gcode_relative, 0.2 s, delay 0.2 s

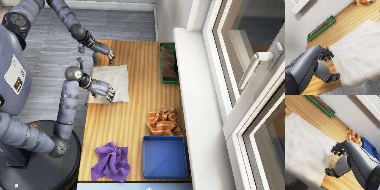R 437 87 807, 2 5 -100, 100 7 2, 57, tips 15 11 124, 21 83 125, 4 83 125, -12 84 122, -28 86 109. L 422 305 806, 2 -5 -100, -100 -7 -2, 58, tips 15 -10 124, 21 -83 125, 4 -83 125, -12 -84 122, -28 -86 110. Base. Camera 577 -668 1846, 4 59 -80, 100 0 5

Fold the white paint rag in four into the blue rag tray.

T1 G91 G1 X0.3 Y0.2 Z-2.1
T2 G91 G1 X0.2 Y0.1 Z-1.2 A0.0 B0.0 C0.0 S58.0
